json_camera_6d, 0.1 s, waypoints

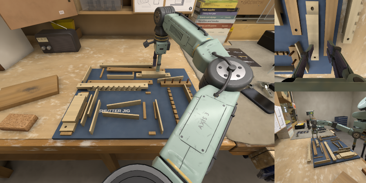R 115 -146 668, 0 71 71, -1 -71 71, 42. Base. Head 0 44. Camera 432, 0 -72 -69
{"arm": {"position": [0.115, -0.146, 0.668], "rotation": [-1.000, 0.009, -0.007, -0.012, -0.707, 0.707], "gripper": 0.042}, "base": [0.000, 0.000, 0.000], "head": [0.001, 0.767]}

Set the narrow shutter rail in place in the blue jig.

{"arm": {"position": [0.136, -0.138, 0.659], "rotation": [-1.000, 0.001, -0.004, -0.003, -0.705, 0.709], "gripper": 0.042}, "base": [0.000, 0.000, 0.000], "head": [0.002, 0.767]}
